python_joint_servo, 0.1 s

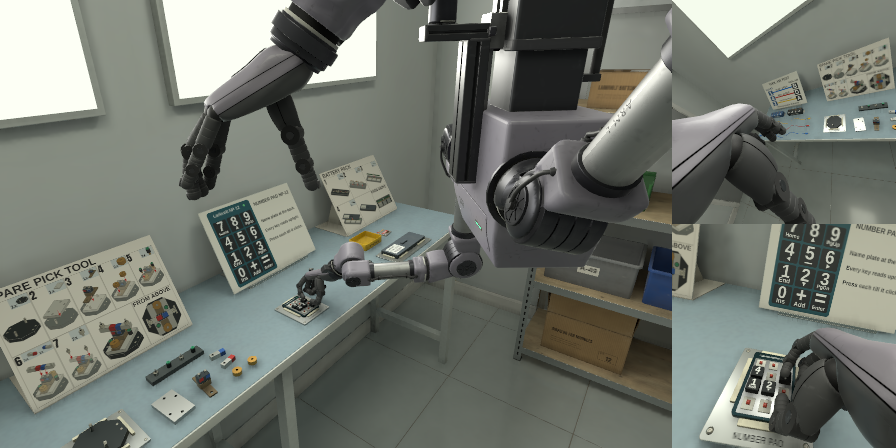R joints -11 11 98 -9 -46 66, 461 -361 23, 33 27 -91, 67 -74 2, 11, tips 16 28 107, 22 64 110, 5 43 74, -11 40 66, -27 37 59. L joints 12 142 108 -46 52 -166, 411 317 631, 0 0 -100, -100 0 0, 96, tips 15 12 123, 26 -105 124, 5 -106 125, -16 -106 122, -40 -102 103. Torso joints 609. Base. Camera 306 742 759, 5 -92 -39, -100 -4 -3
right.servo_j([-0.186, 0.193, 1.710, -0.164, -0.803, 1.158])
right.gripper.move(0.011)
right.move_thumb(0.016, 0.028, 0.107)
right.move_index(0.022, 0.064, 0.110)
right.move_middle(0.005, 0.043, 0.074)
right.move_ring(-0.011, 0.040, 0.066)
right.move_little(-0.027, 0.037, 0.059)
left.servo_j([0.216, 2.479, 1.891, -0.795, 0.900, -2.892])
left.gripper.move(0.096)
left.move_thumb(0.015, 0.012, 0.123)
left.move_index(0.026, -0.105, 0.124)
left.move_middle(0.005, -0.106, 0.125)
left.move_ring(-0.016, -0.106, 0.122)
left.move_little(-0.040, -0.102, 0.103)
torso.move(0.609)
base.move(0.000, 0.000, 0.000)

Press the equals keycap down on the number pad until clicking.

right.servo_j([-0.183, 0.185, 1.675, -0.176, -0.775, 1.164])
right.move_thumb(0.015, 0.028, 0.108)
right.move_index(0.022, 0.065, 0.110)
right.move_little(-0.027, 0.037, 0.060)
left.servo_j([0.216, 2.480, 1.890, -0.793, 0.901, -2.893])
